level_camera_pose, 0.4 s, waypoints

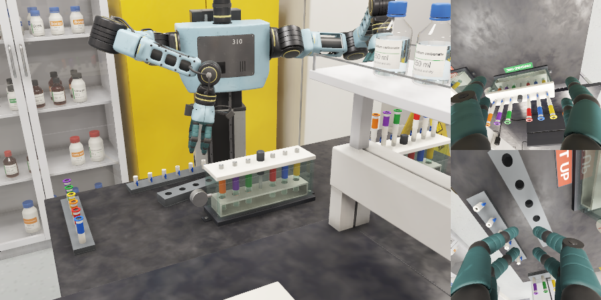R -94 481 1215, -20 98 -8, 15 -5 -99, 20, tips 18 -18 131, 19 18 131, -19 18 131, -19 -18 131. L 491 322 1381, 5 97 -26, 98 0 18, 112, tips 19 66 131, 19 -66 131, -19 -66 131, -19 66 131. Base. Camera 615, -1 38 93, 100 3 0
R476620554480598492515495401020t500500500i500500500m500500500r500500500 L623581595505597474598500518112t500500500i500500500m500500500r500500500 B500500500

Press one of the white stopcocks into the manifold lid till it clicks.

R476628574476597506460496408020i500501500
